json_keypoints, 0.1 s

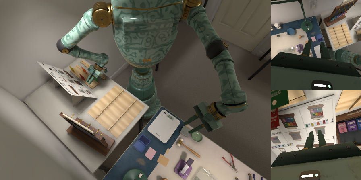R 110 -436 130, 52 -64 -57, 77 63 -1, 16. L 643 98 482, 14 -57 -81, -97 -23 0, 30. Base. Camera 817 -158 1156, -50 6 -87, 12 99 0
{"right": {"points": [47.6, -359.5, 198.7, 95.8, -447.7, 130.7, 123.3, -425.2, 130.3]}, "left": {"points": [626.5, 166.5, 579.5, 618.6, 92.1, 482.4, 666.8, 103.5, 482.4]}, "base": [0.0, 0.0, 0.000]}

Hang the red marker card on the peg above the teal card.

{"right": {"points": [-2.2, -378.8, 198.2, 48.1, -465.8, 130.2, 75.0, -442.7, 129.8]}, "left": {"points": [626.5, 166.5, 579.6, 618.6, 92.1, 482.5, 666.9, 103.6, 482.6]}}
